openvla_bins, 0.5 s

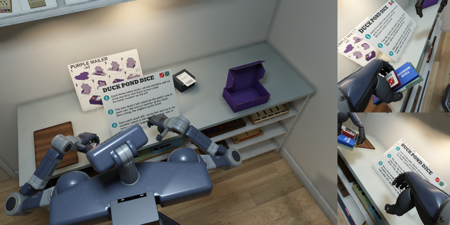R -69 92 1395, -16 49 86, -70 -67 25, 60, tips 15 9 124, 21 84 125, 4 84 125, -13 85 121, -27 87 109. L -384 183 1369, 12 63 76, -31 76 -58, 60, tips 15 -9 124, 20 -84 125, 4 -84 125, -13 -84 122, -28 -80 110. Base. Camera 1290, -1 -64 -77

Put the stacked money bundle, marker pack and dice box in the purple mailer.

128 128 128 128 128 128 159 128 128 128 128 128 128 128 128 128 128 128 128 128 128 128 128 128 128 128 128 128 121 128 128 128 128 128 128 128 128 128 128 128 128 128 128 128 133 24 133
